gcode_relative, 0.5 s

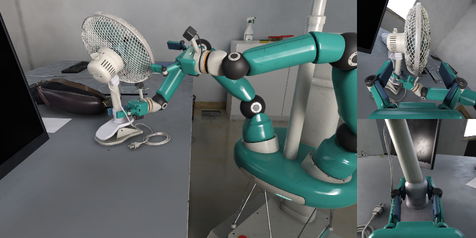R 599 -435 97, 99 15 8, 15 -99 0, 40. L 527 -246 318, 34 -94 5, -81 -27 52, 96. Camera 997 373 429, -61 -70 -38, -75 66 0

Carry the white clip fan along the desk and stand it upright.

T1 G91 G1 X0.5 Y6.2 Z0.1 A0.0 B0.0 C0.0 S0.5
T2 G91 G1 X-0.2 Y0.1 Z-0.5
